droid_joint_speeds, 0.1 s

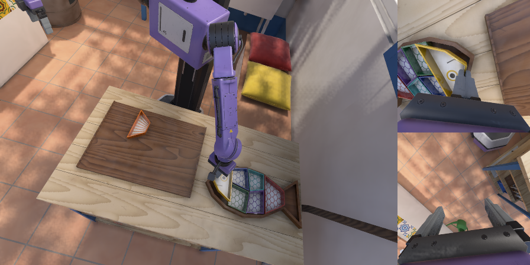R joints 150 4 -26 90 31 -72 -10, 506 -430 222, 0 0 -100, 0 100 0, 94. L joints 133 11 -39 95 35 -44 134, 438 559 81, 1 14 -99, -6 -99 -14, 3. Torso joints 676. Base. Camera 808 563 879, -49 -20 -85, -62 76 19

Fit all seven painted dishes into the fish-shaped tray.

[0.01, 0.00, 0.00, 0.01, 0.00, 0.00, 0.00, 0.00, -0.05, 0.02, 0.03, -0.02, 0.00, 0.05, -0.01, 1.00, 0.000, 0.000, 0.000, 0.00]
